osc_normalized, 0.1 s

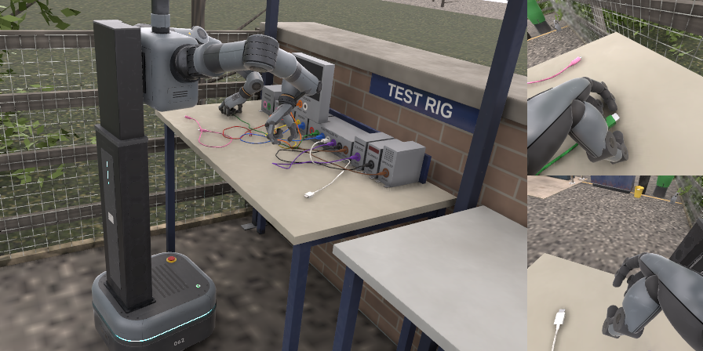R 279 -437 990, 4 -47 -88, -97 19 -15, 18, tips 17 23 108, 26 71 109, 6 44 75, -13 40 67. L 586 311 841, 22 34 -91, 93 -34 10, 20, tips 17 -21 108, 26 -71 109, 6 -44 75, -13 -40 66. Base. Camera -771 -1588 1568, 59 70 -41, 78 -62 7

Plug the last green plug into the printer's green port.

[0.000, 0.000, 0.000, 0.000, 0.000, 0.000, 0.62, 0.000, 0.000, 0.000, 0.000, 0.000, 0.000, 0.000, 0.000, 0.000, 0.000, 0.000, 0.000, 0.000, 0.000, 0.009, 0.000, 0.000, 0.000, 0.58, 0.000, 0.000, 0.000, 0.000, 0.000, 0.000, 0.000, 0.000, 0.000, 0.000, 0.000, 0.000, 0.000, 0.000, 0.000]
